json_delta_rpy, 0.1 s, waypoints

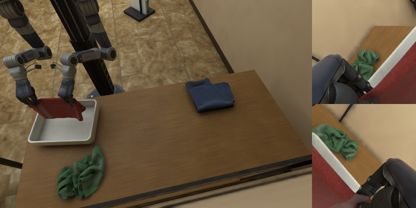R 493 -130 261, 18 0 -98, 94 30 17, 5, tips 9 33 125, 20 51 126, 3 54 127, -13 49 122, -28 49 109. L 494 64 261, 17 0 -98, -94 29 -17, 4, tips 21 -28 124, 23 -48 125, 3 -46 125, -13 -47 122, -28 -88 110. Base. Camera 1015 559 1079, -50 0 -86, 3 100 -1

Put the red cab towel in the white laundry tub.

{"right": {"position": {"x": -7.0, "y": -2.1, "z": -29.7}, "rotation": {"roll": 0.3, "pitch": 0.4, "yaw": 1.5}, "grip": 0.00, "thumb": {"thumb_x": 8.8, "thumb_y": 30.6, "thumb_z": -11.6}, "index": {"index_x": -0.1, "index_y": -17.3, "index_z": -7.0}, "middle": {"middle_x": 1.1, "middle_y": -10.8, "middle_z": -5.5}, "ring": {"ring_x": 0.4, "ring_y": -1.7, "ring_z": -0.8}, "little": {"little_x": -0.1, "little_y": -0.1, "little_z": 0.0}}, "left": {"position": {"x": -8.1, "y": -0.7, "z": -29.7}, "rotation": {"roll": -0.2, "pitch": 0.0, "yaw": 2.2}, "grip": 0.00, "thumb": {"thumb_x": -3.7, "thumb_y": -25.5, "thumb_z": -9.1}, "index": {"index_x": -3.4, "index_y": 13.7, "index_z": -6.4}, "middle": {"middle_x": 1.5, "middle_y": 5.7, "middle_z": -3.2}, "ring": {"ring_x": 0.0, "ring_y": -0.8, "ring_z": 0.0}, "little": {"little_x": 0.2, "little_y": -0.9, "little_z": 0.0}}, "base": {"forward": -0.5, "left": -0.3, "turn_left": 0.0}}
